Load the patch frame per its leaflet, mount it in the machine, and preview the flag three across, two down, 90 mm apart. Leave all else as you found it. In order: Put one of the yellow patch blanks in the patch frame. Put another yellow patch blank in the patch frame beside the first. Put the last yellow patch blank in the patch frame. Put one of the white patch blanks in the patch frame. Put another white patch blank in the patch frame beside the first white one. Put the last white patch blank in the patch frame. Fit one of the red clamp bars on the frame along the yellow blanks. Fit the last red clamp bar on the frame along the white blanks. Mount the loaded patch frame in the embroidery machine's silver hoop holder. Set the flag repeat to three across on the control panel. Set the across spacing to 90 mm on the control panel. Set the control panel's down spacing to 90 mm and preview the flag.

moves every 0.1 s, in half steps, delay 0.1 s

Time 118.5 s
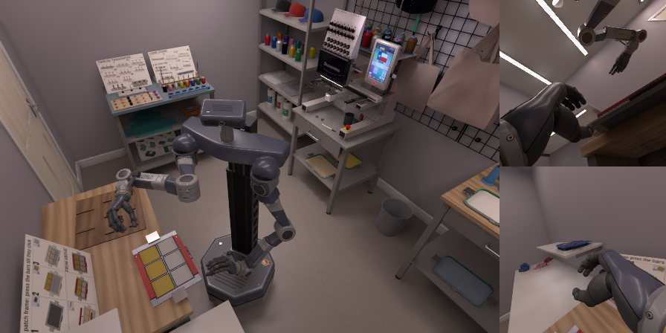C541 R386719415555550433450455426032t515523624i524571625m506570625r490540566l478539560e440700448 L455801415417483447486599491045t515483624i521423625m504423625r488422622l472420609e545787462

R500498502 L481498513
R498498500 L465498524
L450500532
R500498504 L440500537
L438500539
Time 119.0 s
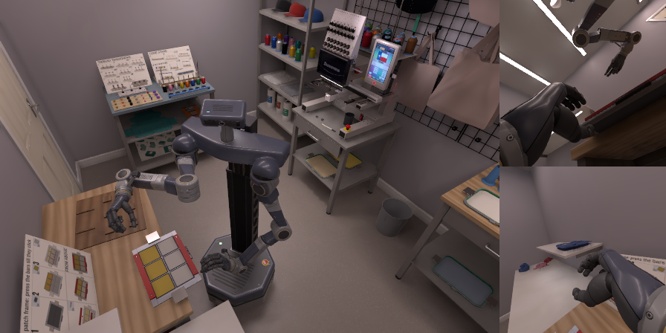C541 R385718414555550433450455426032t515523624i524571625m506570625r490540566l478539560e440700448 L444801422417483447486599491045t515483624i521423625m504423625r488422622l472420609e538789465

L438498537500498500500
L435498525
L433500513
L438502501e400506575
L448500492e406498552
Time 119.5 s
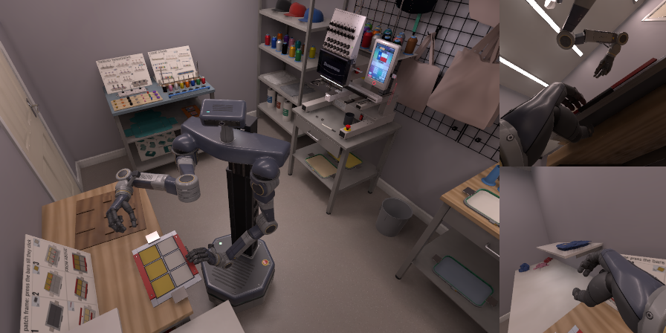C541 R385718414555550433450455426032t515523624i524571625m506570625r490540566l478539560e440700448 L427801427418483446486599491045t515483624i521423625m504423625r488422622l472420609e524792476

L462498490
L478498495
L492498500
hold
R502498502
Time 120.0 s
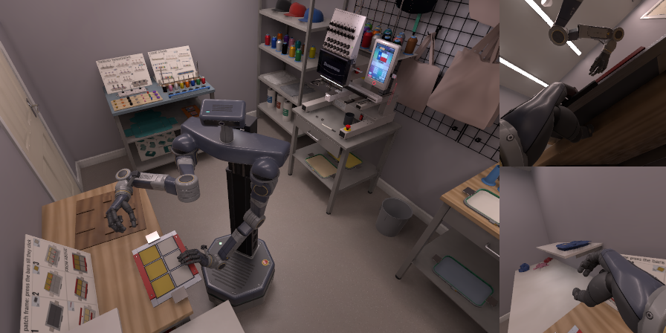C541 R385718414555550433450455426032t515523624i524571625m506570625r490540566l478539560e440700448 L420801425418483446486599491045t515483624i521423625m504423625r488422622l472420609e508792483

hold
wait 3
R504498500
hold
hold
Lt500499500i500501500r500501500l500501500
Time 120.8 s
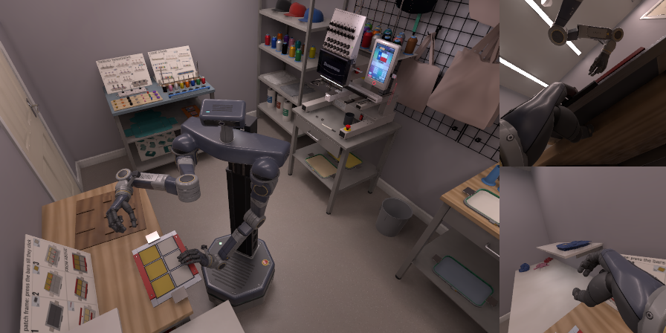C541 R386718414555550433450455426032t515523624i524571625m506570625r490540566l478539560e440700448 L420801425418483446486599491045t515483624i521423625m504423625r488422622l472420609e509792483

Lt500495500i500505500m500504500r500505500l500505500
hold
Lt500495500i500505500m500504500r500505500l500505500
Lt500496500i500505500m500504500r500505500l500505500
Lt500496500i500505500m500504500r500505500l500505500
Lt500496500i500505500m500504500r500505500l500505500
